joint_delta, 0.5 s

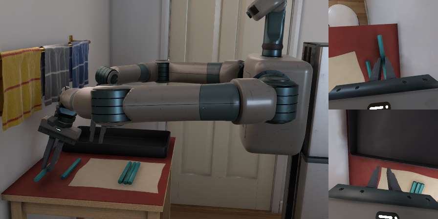R joints 86 32 -87 95 78 -87 -27, 681 -152 77, 17 0 -98, -98 0 -17, 27. L joints 89 18 -98 76 73 -72 -26, 785 79 45, 34 1 -94, 94 3 34, 13. Torso joints 616. Base. Camera 272 1220 539, 10 -97 -23, -99 -11 3

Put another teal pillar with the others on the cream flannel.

R498500499499498502500500 L518529498653503452614496 T502 B500500500
